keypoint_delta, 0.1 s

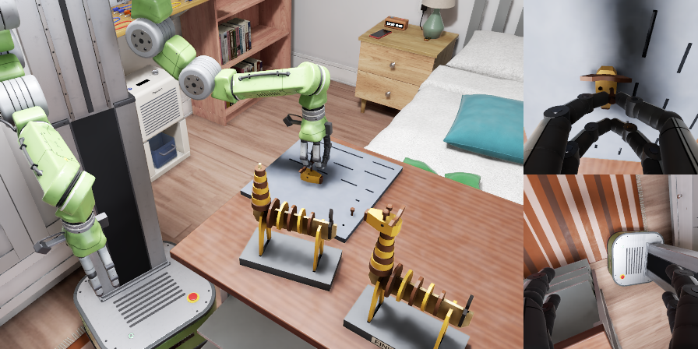R -393 763 675, -14 97 18, -61 -23 76, 126, tips 18 -74 147, 18 74 147, -18 74 147, -18 -74 147. L 136 780 1040, 10 99 -6, 50 0 86, 4, tips 19 11 145, 18 -9 145, -18 -4 146, -18 5 146. Base. Camera 855, -2 62 79, 100 3 0

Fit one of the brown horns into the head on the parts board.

R500500500500500500500500500t500500500i500500500m500500500r500500501 L500501500498501496502501504t500478488i500531481m500533477r500467477 B500500500
